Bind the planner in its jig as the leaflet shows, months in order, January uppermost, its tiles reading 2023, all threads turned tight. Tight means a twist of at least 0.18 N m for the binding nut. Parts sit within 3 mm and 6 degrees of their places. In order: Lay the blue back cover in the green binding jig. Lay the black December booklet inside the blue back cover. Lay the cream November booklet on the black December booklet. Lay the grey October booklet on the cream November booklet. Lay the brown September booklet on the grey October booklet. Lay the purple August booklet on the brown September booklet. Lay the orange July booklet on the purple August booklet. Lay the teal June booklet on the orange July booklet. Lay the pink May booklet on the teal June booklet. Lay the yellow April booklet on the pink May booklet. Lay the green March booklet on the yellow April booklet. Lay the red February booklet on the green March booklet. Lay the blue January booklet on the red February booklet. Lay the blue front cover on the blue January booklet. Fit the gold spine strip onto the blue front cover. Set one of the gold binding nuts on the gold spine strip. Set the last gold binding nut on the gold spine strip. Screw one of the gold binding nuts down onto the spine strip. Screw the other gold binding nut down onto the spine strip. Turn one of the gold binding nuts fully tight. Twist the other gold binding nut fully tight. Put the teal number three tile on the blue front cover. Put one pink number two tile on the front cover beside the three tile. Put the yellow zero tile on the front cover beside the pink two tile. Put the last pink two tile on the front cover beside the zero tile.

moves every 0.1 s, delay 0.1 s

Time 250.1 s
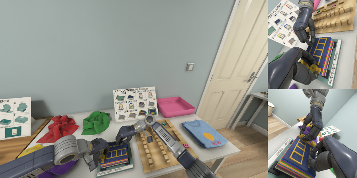C524 R476635341457590492412456481000t515539623i516559625m506544574r490540566l478539559e568624300 L455635323499600499442499418018t516470624i524437625m506436624r490460558l479461553e375578260 E488524

L499500502500536499500
L499499501500539499500
L500500501500541499500r500499499l500499499e509520515
L500500501500545499500
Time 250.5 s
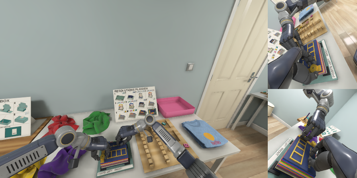C524 R476635341457590492412456481000t515539622i516559625m506544574r490540566l478539559e568624300 L455634323499600500407499462018t515470624i525437625m506436624r490459557l479460552e375577260 E488524

L500500501500550499500e521513532
L500500501500554499500i498507498r499498499l500499499
L500500501500555500500e533496543
Rt498472504 L501500501499552500500
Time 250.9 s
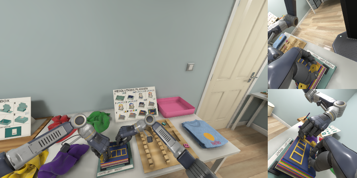C524 R476635341457590492412456481000t515539622i516559625m506544574r490540566l478539559e568624299 L455634323500600501407500537018t515470624i524437625m506436624r490457556l478459551e384583273 E488524

L501499501499545500500
L501499500500525500500t500494498i499504499m500503499
L500500500500494500500t500499500i500501500m500501500e496498497
L500500500500469500500t500501500i500499500m500498500
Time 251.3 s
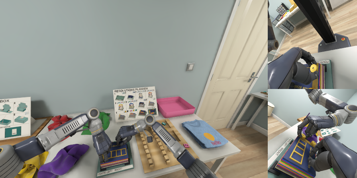C524 R476635341457590492412456481000t516539622i516559625m506544574r490540566l478539559e568624299 L455634323500600500435499576019t516471624i524437625m506436624r490457556l478458550e396581286 E488524

L500500500500454500500t500502500i500497500m500497500e469506467
L500500500500447500500t500503500i500496500m500496500
L500500500500446500500e469499459
Rt498473504 L500500500501448499500t500502500i500497500m500499500r500501501l500501501
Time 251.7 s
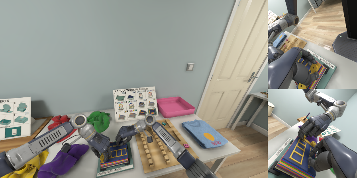C524 R476635341457590492412456481000t515539622i516559625m506544574r490540566l478539559e568624299 L455634323499600500401499515025t515473624i524434626m506433625r489457556l478458550e384583273 E488524

L500500500501454499500m500499500r500500503l501502504e480483469
L500500500501458500500t500501500r500502506l500501503e487467481
Re498503498 L500500500500462500500t500501500r500501503l501501505
L500500500500465499500r500502505e498471495
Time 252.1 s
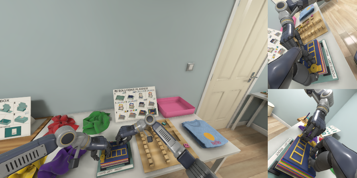C524 R476634341457590492412456482000t515540622i516559625m506544574r490540566l478539559e568623300 L455633323499600500414499449028t515475624i524432625m507431625r490458560l478460554e376573261 E488524

Rt499473505 L500501499500467499500r500501505e500496498
Rt499474505e499505498 L501501498500466500500l500500502e500525500
Rt499474505 L501500500500462500500l500500502e505546506
L500500502500458500500r500500501e512551514
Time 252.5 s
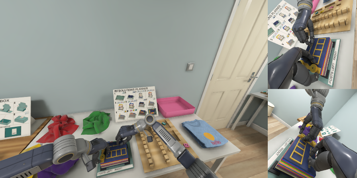C524 R476635341457590492412456481000t515540622i516559625m506544574r490540566l478539559e568624300 L455634323500600499451499413029t515475624i524431625m507431625r490460565l478460557e375572259 E488524

L499500502500453500500
L499500501500450501500t500499500i500502500m500501500r500500501l501501501
L500500501500453501500t500496500i500506500m500504500l501501501
L500500500500459501500
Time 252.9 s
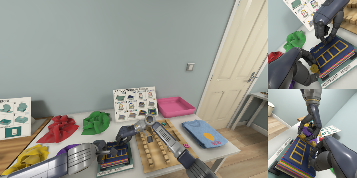C524 R476635341457590492412456481000t516540623i516559625m506544574r490540566l478539559e568624300 L455634323501600500519500402028t515475624i524432626m507432625r490460566l478461559e383588270 E488524

L500500500500473502500t500496500m500504500
Rt498473504 L500501500499489502500t500499500m500499500
Rt498472504 L499501500499497501500t500495499i499503499m500501500r500500499
Lt501493498i499504499m500502499r500500497l501500497
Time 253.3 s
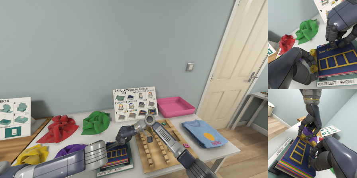C524 R476635341457590492412456481000t516540622i516559625m506544574r490540566l478539559e568624299 L455634323500600500550500413022t515473624i524437626m507434625r490460566l479461559e393593280 E488524

Lt500495498i499502499m500501499
L499501500500511500500t500494498i499503499m500502499r500500497e489493492
L499500500500527500500t500493499i499504499m500503500r500500497l500500497
L498500500499540500500t500492499e467488465
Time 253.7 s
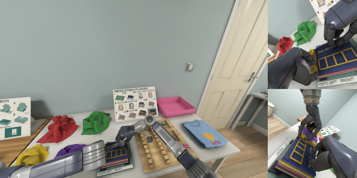C524 R476635341457590492412456482000t516540622i516559625m506544574r490540566l478539559e568624299 L455634323500600500539500408020t515472624i523438625m507435624r490460563l479461556e391592279 E488524

L498500500499549500500t499490498i500504499m500503499r500500497
L499500499500550500500t499489497i500505499r500500497l501499498e470479460
L499501499500547499500t499488496i499506498m500503498e479474470
L499501500500543499500m499504499r500499497l500499498e486466481
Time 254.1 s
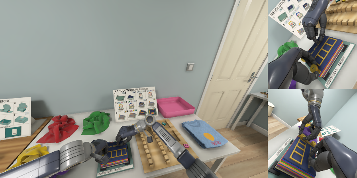C524 R476635341457590492412456481000t515540622i516559625m506544574r490540566l478539559e568624300 L455635323499600499470499405019t516470624i524437625m507436624r490460560l479461553e378585264 E488524

L499500501500539499500t498489497i499507498e492466491
Rt499473505 L499500501500536499500l500499499e498482498
Rt499474505 L499500502500536499500r500499499l500499499
L499500502500539499500
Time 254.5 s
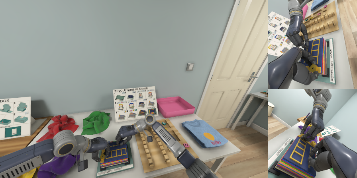C524 R476635341457590492412456481000t515540622i516559625m506544574r490540566l478539559e568624300 L455634323499600499423498437018t516470624i524437625m506436625r490459557l479459552e374572259 E488524

L499499501500541499500
Rt499473504 L500500501500545499500r500499499l500499499e515517524
L500500501500550499500
L500500501500554499500e528504540
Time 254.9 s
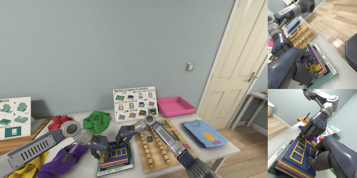C524 R476635341457590492412456481000t516540623i516559625m506544574r490540566l478539559e568624300 L455634323499600500400499496018t516470624i524437625m506436625r490458557l478458551e378581265 E488524

Rt498472504 L501500501500556500500t497490497r499499499
L501499501500552500500e535494540
L501499501499545500500
L501499501499532500500
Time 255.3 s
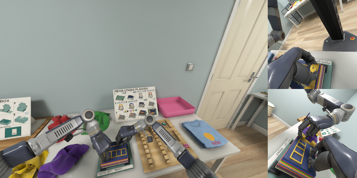C524 R476635341457590492412456482000t516540622i516559625m506544574r490540566l478539559e568624299 L454634323500600500427499568018t516470624i524437625m505436625r490457556l478458550e391581282 E488524

L501499500500516500500
hold
hold
Lt496490497m501504498
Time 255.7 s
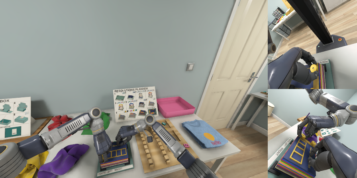C524 R476635341457590492412456482000t516540622i516559625m506544574r490540566l478539559e568624299 L455634323499600500443499582018t516470624i524437625m505436625r490457556l478458550e397580287 E488524

hold
Lt498494499i499504499m500502499
Lt500499500i500501500m499500500
Lt501501500i500498500m499499500
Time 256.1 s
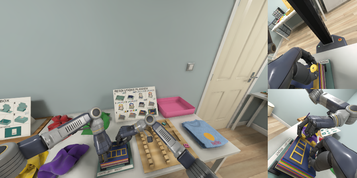C524 R476635341457590492412456482000t516540622i516559625m506544574r490540566l478539559e568624299 L455634323499600500443500582019t515471624i524437626m506436625r490457556l478458550e398580287 E488524

Lt501502500i500497500m500497500
Lt500503500i500496500m500496500
hold
hold
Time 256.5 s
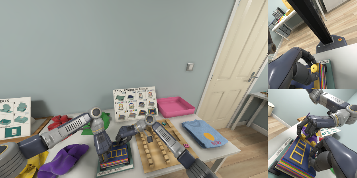C524 R476635341457590492412456481000t516540622i516559625m506544574r490540566l478539559e568624299 L455634323500600500443500582025t516474624i524433626m506433625r490457556l478458550e398580287 E488524

Li500497500r500501502l500501501
Lt499501500i499498500m501499501r500502506l501502505
Lr500501505l500502504
Lm501499500r500501503l501502506
Lr501502504
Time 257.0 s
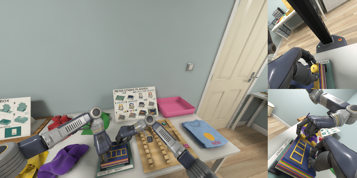C524 R476635341457590492412456481000t515540622i516559625m506544574r490540566l478539559e568624299 L455634323499600500443500582029t515475624i524431626m506431626r490459560l478460554e398580288 E488524

L499501501500490500500l501501504e493500494
L500502501500469500500e479502482
L500502500500454500500r500500502
L499500500500449499500l500500501e465507461
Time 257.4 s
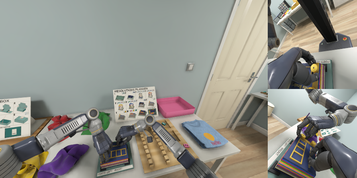C524 R476635341457590492412456482000t516540622i516559625m506544574r490540566l478539559e568624299 L455635323499600500427499568030t515475624i524431626m507431625r491461564l479461559e393581284 E488524

L499499501501447499500
L499500503501446500500m498504499r499499501e472495461
L499500507502449500500m497506499
Rt501474504 L498500510503455500500m496507499e483477474
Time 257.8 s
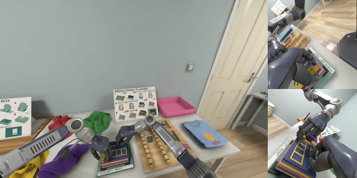C524 R476635342457590492412456481000t514539622i516559625m506544574r490540566l478539559e569624300 L455635322499600498400499498032t515475624i524431626m510426626r490461565l479461560e380582268 E488524

L496500513503458500500m495508498e489465484
R498516500t503474505 L494501515503460501500m493508498e495464492
L491501516503462502500i500499500m492508498e498477496
R498515501t505474505 L489502518503463502500m492507498e498504498
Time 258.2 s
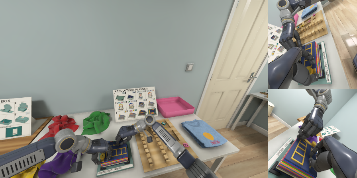C524 R476635342457590492412456481000t512539622i516558625m506544574r490540566l478539559e568624301 L455634323499600499423499436029t515475624i524432626m508432625r490460566l479461560e374568261 E488524

R498516500 L499503503501464500500m499500500e501534501
L500500500501459501500m501496501e508557507
R497514496 L499498500501454501500m502495502e517556517
R497513497t499472505 L498499500501450501500m501496501
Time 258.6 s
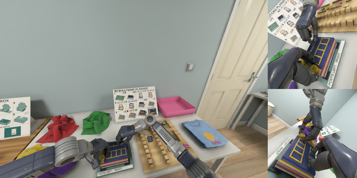C524 R476635342457590492412456482000t517541622i516559625m506544574r490540566l478539559e568624299 L455635323500600499463499407029t515475624i524430626m505434624r490460566l479461560e376581261 E488524

L496500501501453501500t500495500i498508499m501504500
R497514497t499472505 L499500500501472501500m500510500
L500500500500490501500t500495500i500506500
Lt500501500i500505500m500505500e502496505
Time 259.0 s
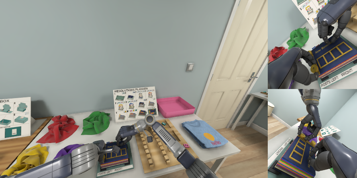C524 R476635341457590492412456482000t517540623i516559625m506544574r490540566l478539559e568624299 L454635323500600500524500403023t515473625i523435625m506435625r490460566l479461560e386593272 E488524

Rt499472504 Li500505500m500500499
Rt498472504 Lt500493498i500502499m500504498
Lt501483496i499505498m500508497r500499498l501499498
R498514497t498471504 Lt502479494i499507497m499510496r500500497
